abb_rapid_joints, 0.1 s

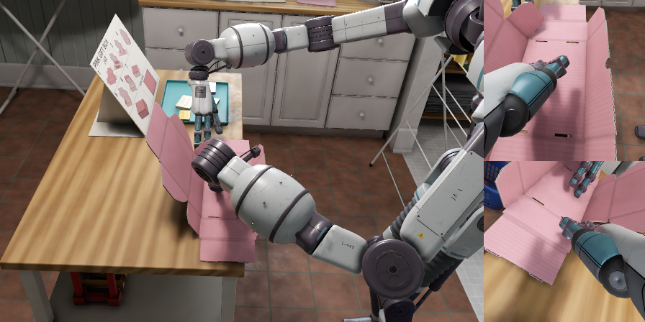R joints 60 43 -53 76 87 -78 -69, 707 -287 876, 0 -14 -99, 0 99 -14, 35, tips 73 128 92, 37 177 120, 6 189 126. L joints 48 30 -41 92 71 -93 -16, 582 104 880, -47 12 -87, -37 87 32, 35, tips 73 -128 91, 37 -177 119, 6 -189 126. Torso joints 549. Base. Camera 647 1052 1772, -4 -79 -61, -100 1 6
T_ROB_R: MoveAbsJ [60.3,42.8,-52.6,75.8,87.4,-78.4,-69.3], vmax, fine, tool0;
T_ROB_R: g_MoveTo 35.0;
T_ROB_R: Set_thumb [72.8,127.7,92.1];
T_ROB_R: Set_index [36.7,176.8,120.0];
T_ROB_R: Set_middle [6.4,189.4,125.9];
T_ROB_L: MoveAbsJ [48.0,30.0,-41.3,91.6,71.3,-93.0,-16.2], vmax, fine, tool0;
T_ROB_L: g_MoveTo 34.9;
T_ROB_L: Set_thumb [73.2,-128.1,91.3];
T_ROB_L: Set_index [37.5,-177.3,119.4];
T_ROB_L: Set_middle [5.6,-189.3,125.7];
Set_torso [549.5];
Set_base [0.0,0.0,0.0];

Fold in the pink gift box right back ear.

T_ROB_R: MoveAbsJ [60.0,44.3,-53.4,81.5,87.8,-77.6,-65.1], vmax, fine, tool0;
T_ROB_R: g_MoveTo 35.5;
T_ROB_R: Set_thumb [71.9,127.7,91.8];
T_ROB_R: Set_index [37.4,177.3,119.7];
T_ROB_L: MoveAbsJ [49.5,29.2,-43.3,89.9,70.3,-96.0,-14.6], vmax, fine, tool0;
T_ROB_L: g_MoveTo 20.1;
T_ROB_L: Set_thumb [72.8,-128.6,91.5];
T_ROB_L: Set_index [37.5,-177.7,118.8];
T_ROB_L: Set_middle [0.2,-173.2,140.4];
Set_torso [548.3];
Set_base [0.0,0.1,0.0];
